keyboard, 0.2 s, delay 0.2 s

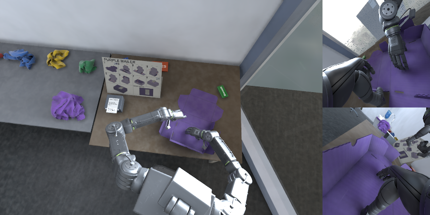R 216 1361 293, -2 100 3, -88 -3 48, 81, tips 13 -10 102, 17 90 104, 3 91 105, -11 90 102, -24 88 86. L 109 1248 384, 5 100 4, -96 6 -26, 24, tips 13 -14 91, 13 -64 91, 5 -36 62, -8 -34 55, -18 -33 50. Base. Camera 1374, -1 94 35, 100 1 0

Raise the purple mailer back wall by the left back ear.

R> x7 middle 0 -1 -1 L> d3 f2 w19 e8 j1 x7 thumb 0 2 1 index 0 0 1 ring 0 1 1 little -1 0 -1
